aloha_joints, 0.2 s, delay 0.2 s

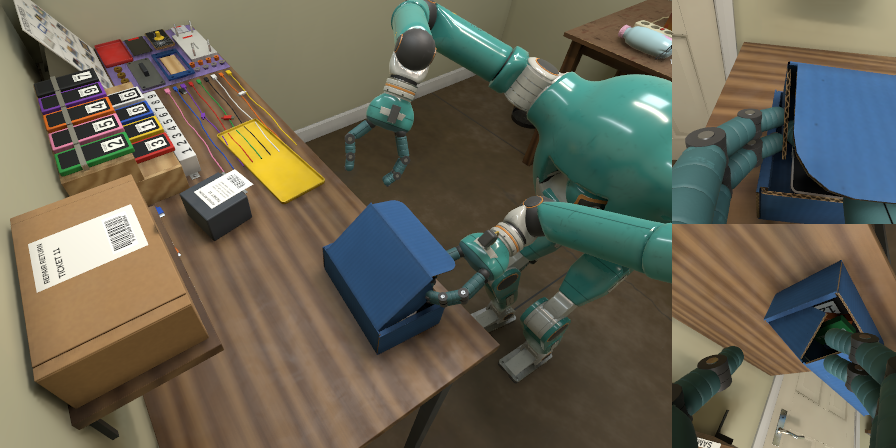R joints 140 81 -83 107 96 -68 -87, 598 -159 195, 53 27 -81, -76 58 -30, 63, tips 0 -41 145, 12 40 147, -12 40 147. L joints 144 57 -112 127 -151 83 33, 615 91 114, 94 2 -33, 5 -100 6, 0, tips 0 8 145, 12 -6 146, -12 -6 146. Torso joints 316. Base. Camera 936 368 739, -29 -60 -75, -89 46 -2
[2.522, 0.994, -1.950, 2.218, -2.634, 1.443, 0.579, 0.00, 0.000, 0.008, 0.145, 0.012, -0.006, 0.146, -0.012, -0.006, 0.146, 2.452, 1.412, -1.440, 1.868, 1.671, -1.184, -1.518, 0.50, 0.000, -0.041, 0.145, 0.012, 0.040, 0.147, -0.012, 0.040, 0.147, 0.316, 0.000, 0.000, 0.000]

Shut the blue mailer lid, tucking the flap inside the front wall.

[2.521, 0.995, -1.950, 2.214, -2.631, 1.436, 0.576, 0.00, 0.000, -0.011, 0.134, 0.012, 0.004, 0.142, -0.012, 0.013, 0.136, 2.511, 1.203, -1.469, 1.640, 1.809, -1.355, -1.746, 0.51, 0.000, -0.041, 0.145, 0.012, 0.040, 0.147, -0.012, 0.039, 0.147, 0.316, 0.000, 0.000, 0.000]
